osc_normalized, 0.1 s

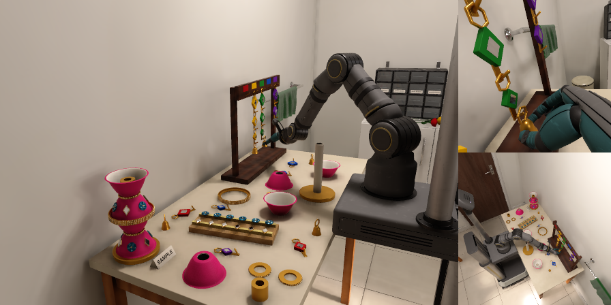R 566 -302 109, 85 3 -53, 3 -100 -2, 7, tips 13 27 104, 13 54 105, 6 38 52. Base. Camera 17 1027 537, 46 -83 -31, -88 -47 -3

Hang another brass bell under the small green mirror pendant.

[0.011, 0.002, -0.012, 0.000, 0.000, 0.000, 1.00, 0.000, 0.000, 0.000, 0.000, 0.000, 0.000, 0.000, 0.000, 0.000, 0.000, 0.000, 0.000]
